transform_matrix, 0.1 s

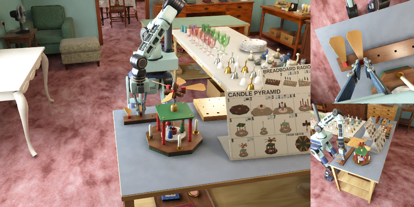R 464 -133 57, 2 0 -100, -1 100 0, 13. Base. Camera 1824 -276 794, -88 14 -45, 17 99 -2
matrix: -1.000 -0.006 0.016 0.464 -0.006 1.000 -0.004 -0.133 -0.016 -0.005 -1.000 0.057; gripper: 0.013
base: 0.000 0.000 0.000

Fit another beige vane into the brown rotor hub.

matrix: -1.000 -0.007 0.011 0.465 -0.007 1.000 -0.010 -0.133 -0.011 -0.010 -1.000 0.065; gripper: 0.007
